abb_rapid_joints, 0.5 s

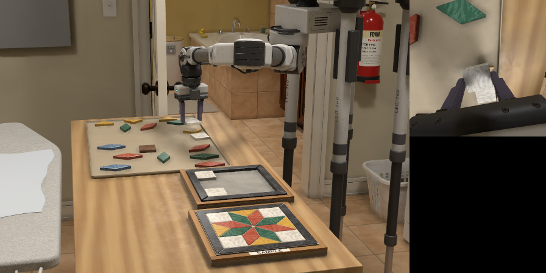R joints -44 101 93 136 84 79 2, 548 -141 59, 0 -1 -100, -100 6 0, 53. Torso joints 652. Base. Camera 1436 1832 655, -41 -86 -29, -90 43 0
MoveAbsJ [-43.6,101.3,92.8,135.7,84.2,79.2,2.3], vmax, fine, tool0;
g_MoveTo 53.2;
Set_torso [652.1];
Set_base [0.0,0.0,0.0];

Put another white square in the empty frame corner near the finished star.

MoveAbsJ [-67.4,103.0,89.2,138.5,80.8,80.2,6.6], vmax, fine, tool0;
g_MoveTo 47.3;
